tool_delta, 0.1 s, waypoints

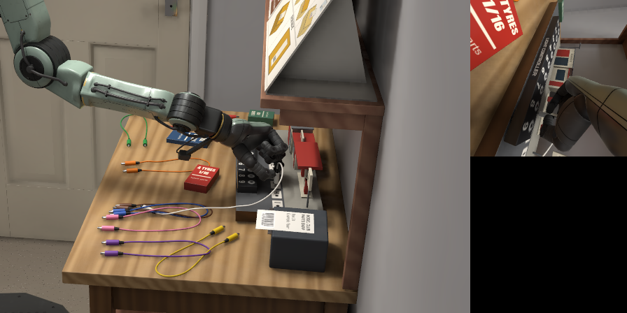R 141 806 1578, 70 59 -40, 50 0 87, 0, tips 23 41 128, 25 65 132, 8 52 81, -13 50 72. Camera 866, 2 44 90, 100 -5 0

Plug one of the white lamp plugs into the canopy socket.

R499500501501500501500t500503499i500498499m500500500r500500500
